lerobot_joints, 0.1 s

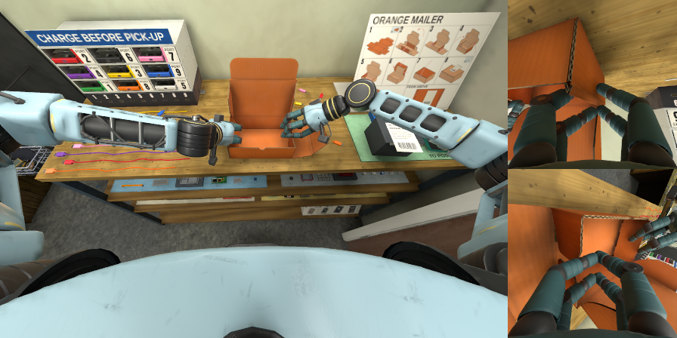R joints 71 58 -83 99 117 -51 -70, 499 -117 915, 10 73 -68, -12 69 72, 0, tips 18 1 127, 19 9 132, -19 9 133, -19 0 129. L joints 99 41 -117 126 31 -58 0, 501 67 919, 69 -24 -68, 32 95 0, 14, tips 19 12 128, 19 -18 130, -19 -1 124, -19 14 129. Torso joints 670. Base. Camera 117 -1 1352, 48 -1 -88, -2 -100 0
{"right_j1.pos": 71.3, "right_j2.pos": 58.4, "right_j3.pos": -82.9, "right_j4.pos": 99.4, "right_j5.pos": 117.4, "right_j6.pos": -50.6, "right_j7.pos": -69.9, "right_grip.pos": 0, "right_thumb_x.pos": 17.6, "right_thumb_y.pos": 1.5, "right_thumb_z.pos": 126.9, "right_index_x.pos": 18.6, "right_index_y.pos": 9.4, "right_index_z.pos": 132.4, "right_middle_x.pos": -18.6, "right_middle_y.pos": 8.6, "right_middle_z.pos": 132.7, "right_ring_x.pos": -18.6, "right_ring_y.pos": -0.3, "right_ring_z.pos": 129.4, "left_j1.pos": 99.4, "left_j2.pos": 41.2, "left_j3.pos": -117.2, "left_j4.pos": 126.2, "left_j5.pos": 31.5, "left_j6.pos": -58.2, "left_j7.pos": 0.2, "left_grip.pos": 13, "left_thumb_x.pos": 18.6, "left_thumb_y.pos": 12.2, "left_thumb_z.pos": 128.1, "left_index_x.pos": 18.6, "left_index_y.pos": -18.2, "left_index_z.pos": 130.5, "left_middle_x.pos": -18.6, "left_middle_y.pos": -0.6, "left_middle_z.pos": 124.2, "left_ring_x.pos": -18.6, "left_ring_y.pos": 13.9, "left_ring_z.pos": 128.6, "t1.pos": 670.0, "forward.pos": 0.0, "left.pos": 0.0, "turn_left.pos": 0.0}

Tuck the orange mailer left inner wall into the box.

{"right_j1.pos": 70.2, "right_j2.pos": 58.1, "right_j3.pos": -83.1, "right_j4.pos": 98.9, "right_j5.pos": 117.9, "right_j6.pos": -50.0, "right_j7.pos": -71.0, "right_grip.pos": 0, "right_thumb_x.pos": 18.5, "right_thumb_y.pos": 14.0, "right_thumb_z.pos": 119.2, "right_index_x.pos": 18.6, "right_index_y.pos": -26.2, "right_index_z.pos": 108.6, "right_middle_x.pos": -18.6, "right_middle_y.pos": -27.6, "right_middle_z.pos": 107.6, "right_ring_x.pos": -18.6, "right_ring_y.pos": 26.9, "right_ring_z.pos": 109.3, "left_j1.pos": 98.9, "left_j2.pos": 35.3, "left_j3.pos": -114.6, "left_j4.pos": 124.5, "left_j5.pos": 36.9, "left_j6.pos": -68.7, "left_j7.pos": 7.8, "left_grip.pos": 26, "left_thumb_x.pos": 18.6, "left_thumb_y.pos": 22.9, "left_thumb_z.pos": 129.6, "left_index_x.pos": 18.6, "left_index_y.pos": -26.6, "left_index_z.pos": 130.4, "left_middle_x.pos": -18.6, "left_middle_y.pos": -16.2, "left_middle_z.pos": 128.2, "left_ring_x.pos": -18.6, "left_ring_y.pos": 22.9, "left_ring_z.pos": 130.0, "t1.pos": 671.1, "forward.pos": -0.1, "left.pos": -0.1, "turn_left.pos": 0.0}
